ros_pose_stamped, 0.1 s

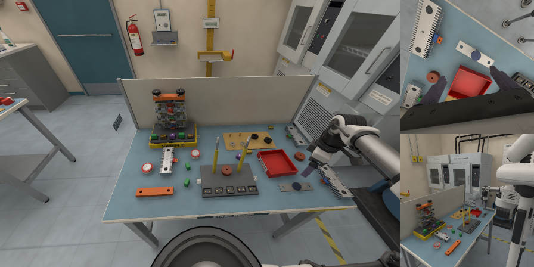R 643 -411 128, 2 0 -100, -78 63 -2, 101. Base. Camera 252 8 645, 72 7 -69, 9 -100 0
pose: {position: {x: 0.6430, y: -0.4109, z: 0.1282}, orientation: {x: -0.431, y: 0.902, z: -0.005, w: 0.008}}
gripper: {position: 0.1007}
base: {forward: 0.0000, left: 0.0000, turn_left: 0.000}

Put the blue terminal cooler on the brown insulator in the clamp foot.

pose: {position: {x: 0.6427, y: -0.4711, z: 0.1092}, orientation: {x: -0.293, y: 0.956, z: -0.006, w: 0.007}}
base: {forward: -0.0001, left: -0.0002, turn_left: 0.000}
